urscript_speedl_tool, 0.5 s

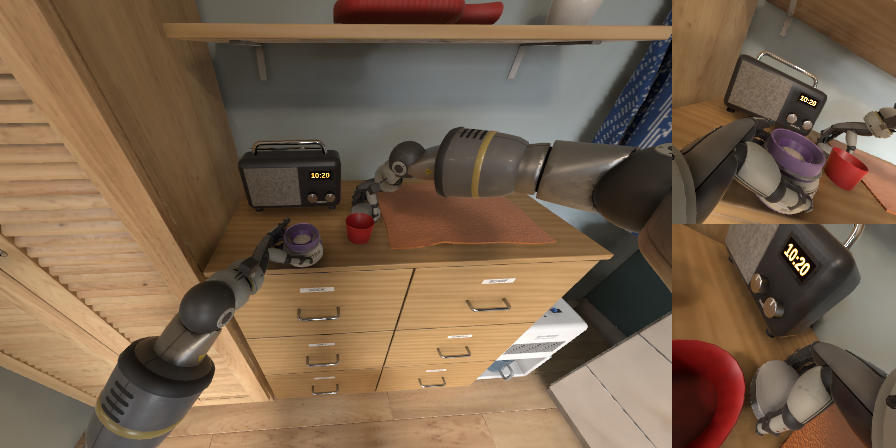R 80 350 510, 0 100 0, -55 0 84, 72, tips 14 -1 105, 17 83 105, 3 84 105, -11 79 102, -23 79 90. L -75 332 352, 84 34 43, 40 17 -90, 81, tips 14 1 105, 19 -114 89, 2 -89 105, -12 -85 101, -23 -79 90. Camera 364, 0 61 79, 100 0 0

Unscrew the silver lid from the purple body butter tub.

speedl(in_tool([0.000, 0.000, -0.001, 0.00, 0.00, 0.00]), a=5) # right
rq_move(17) # right
set_thumb([-0.003, -0.082, 0.009]) # right
set_index([0.000, 0.045, -0.005]) # right
set_middle([0.000, 0.026, 0.000]) # right
set_ring([-0.002, 0.014, -0.001]) # right
set_little([0.000, 0.005, -0.003]) # right
speedl(in_tool([0.000, 0.000, 0.000, 0.00, 0.00, 0.00]), a=5) # left
rq_move(18) # left
set_thumb([0.000, 0.000, 0.000]) # left
set_index([0.000, 0.000, 0.000]) # left
set_middle([0.000, 0.000, 0.000]) # left
set_ring([0.000, 0.000, 0.000]) # left
set_little([0.000, 0.000, 0.000]) # left
